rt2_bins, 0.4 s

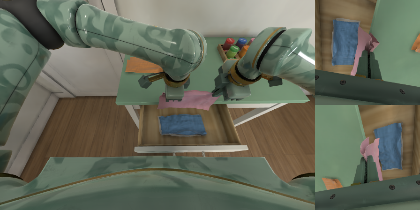R 390 -225 949, 21 0 -98, -98 -1 -21, 2. L 388 -47 947, 21 0 -98, 98 2 21, 2. Base. Head 0 62. Camera 159 0 1285, 47 0 -88, 0 -100 0

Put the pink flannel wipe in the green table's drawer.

0 127 128 120 128 128 128 255 127 128 120 128 128 128 254 128 128 128 128 128
